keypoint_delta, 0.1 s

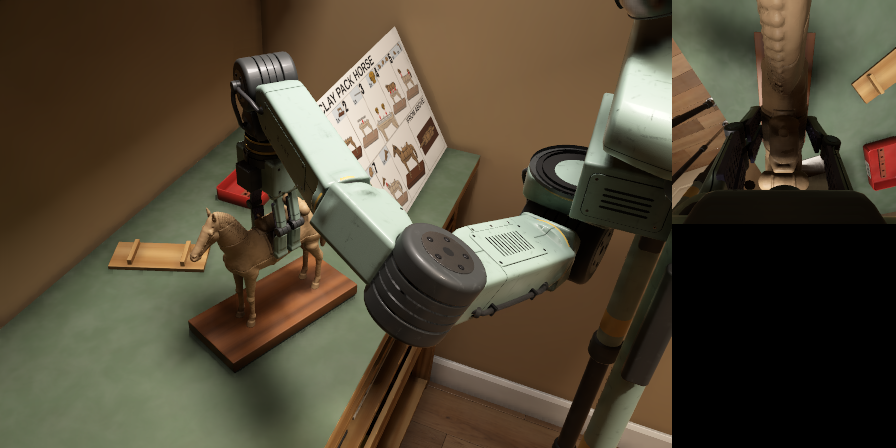R -81 620 798, 0 100 0, -69 0 72, 55. Base. Camera 792, 1 60 80, 100 -2 0

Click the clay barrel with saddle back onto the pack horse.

R499497499495500507507500494 B500500500
